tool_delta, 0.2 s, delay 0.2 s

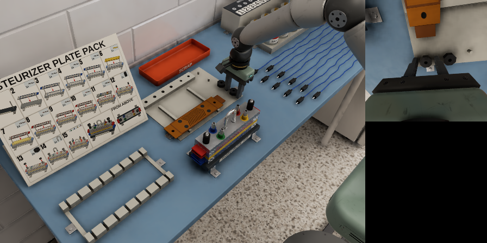R 218 845 942, 0 100 0, -68 0 73, 44. Base. Camera 1724, 3 73 68, 100 -4 0

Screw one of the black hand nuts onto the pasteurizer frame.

R500500500500500499456 B500500500
